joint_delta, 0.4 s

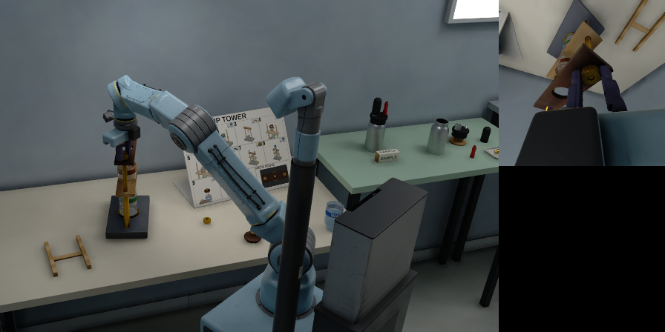R joints -30 40 -45 70 -2 96 131, 639 65 292, 0 -1 -100, -14 99 -1, 25. Torso joints 418. Base. Camera -628 1089 1159, 54 -69 -49, -76 -64 6

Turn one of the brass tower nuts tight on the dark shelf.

R430532359526570531797476 B500500500
